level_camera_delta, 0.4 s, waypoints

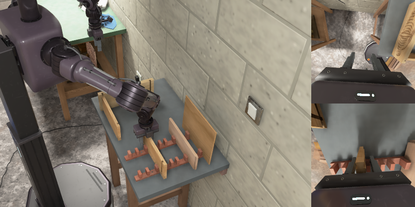R -40 1247 1101, 0 100 0, 91 0 41, 40. L -318 1046 1634, 0 100 0, 41 0 -91, 50. Base. Camera 1286, 0 67 74, 100 0 0

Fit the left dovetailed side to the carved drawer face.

R500503499500500500460 L500500500 B500500500
